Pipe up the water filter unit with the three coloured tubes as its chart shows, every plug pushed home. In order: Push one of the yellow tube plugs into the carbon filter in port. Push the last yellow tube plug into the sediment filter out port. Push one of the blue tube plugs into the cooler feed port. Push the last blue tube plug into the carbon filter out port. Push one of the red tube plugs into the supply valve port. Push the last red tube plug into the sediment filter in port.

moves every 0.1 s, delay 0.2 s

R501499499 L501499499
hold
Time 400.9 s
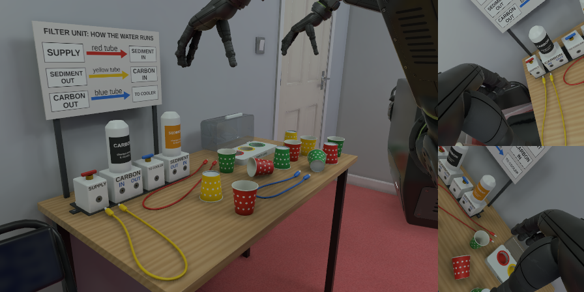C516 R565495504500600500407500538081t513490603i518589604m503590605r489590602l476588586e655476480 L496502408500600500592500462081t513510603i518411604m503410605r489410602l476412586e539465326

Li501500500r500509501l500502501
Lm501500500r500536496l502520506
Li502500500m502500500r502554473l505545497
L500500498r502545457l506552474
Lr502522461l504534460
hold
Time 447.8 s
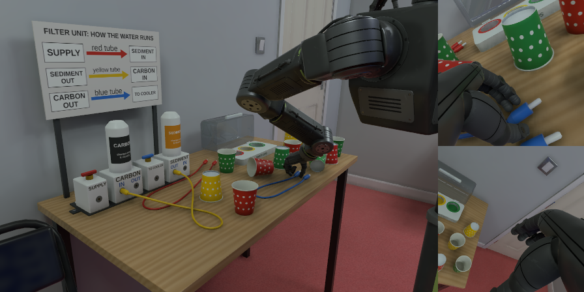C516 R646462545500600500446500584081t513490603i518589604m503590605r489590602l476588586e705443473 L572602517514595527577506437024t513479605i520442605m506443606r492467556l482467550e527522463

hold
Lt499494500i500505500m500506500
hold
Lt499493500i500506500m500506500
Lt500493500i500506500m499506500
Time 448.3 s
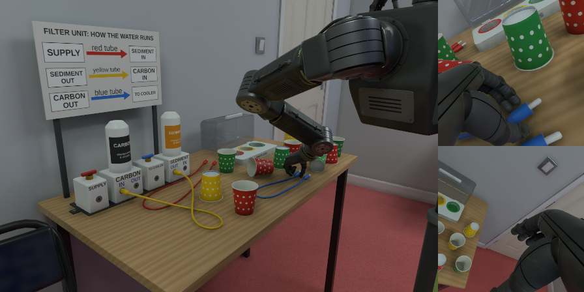C516 R646462545500600500446500584081t513490603i518589604m503590605r489590602l476588586e705443473 L572602517514595527577506437017t513476605i520446606m506446606r492467556l482467550e526522463

Lt500493500i500506500m499506500
Lt500498499i500501499m500506499
Lt500492498i499504499m500503499
Lt502483494i499508497m499507496r500500498l500500498
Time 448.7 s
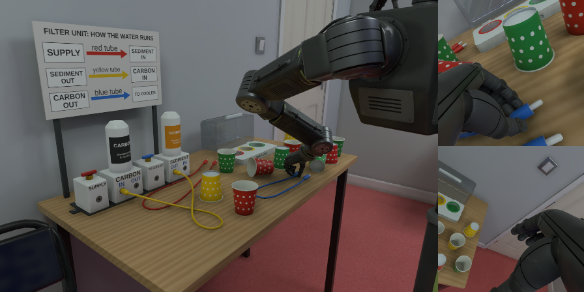C516 R646462545500600500446500584081t513490603i518589604m503590605r489590602l476588586e705443473 L572601517514595527577507437011t512473606i520449606m505449606r492467556l482467550e526522463

Lt503475490i498512496m499510495r500500497
Lt503474489i498513495m499512494
Lm499511495r500500497l500500498
Lt503476490
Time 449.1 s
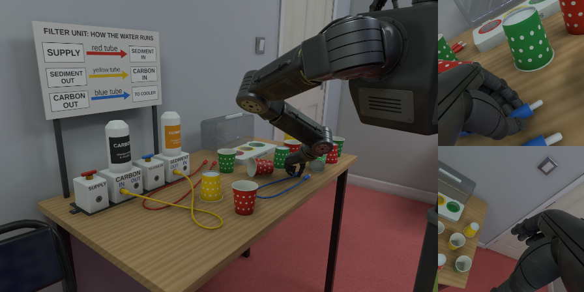C516 R646462545500600500446500584081t513490603i518589604m503590605r489590602l476588586e705443473 L572602517514595527577507437009t513471605i520450606m506450605r492467554l482467549e526522463

Lr500500498l501500498
Lr500500498l501500498
hold
Lr500500498l500500498
L499499498499500500500
L495487498493499503500
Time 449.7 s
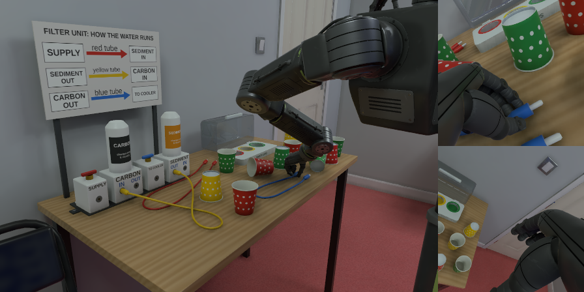C516 R646462545500600500446500584081t513490603i518589604m503590605r489590602l476588586e705443473 L572602517514595527577507437009t512471605i521450606m505450605r492467550l483467545e527522463

L490473497488498505500i497513495r500499499l500499499e496474507
L484458497486498505500t502482494i498510497m500508497l500499499e490464506
L478451495487497503500t503480492i497511496m500509496r500499499e484454503
L472446493491496501500t503478491i497512495m500510495l500499499e481442500
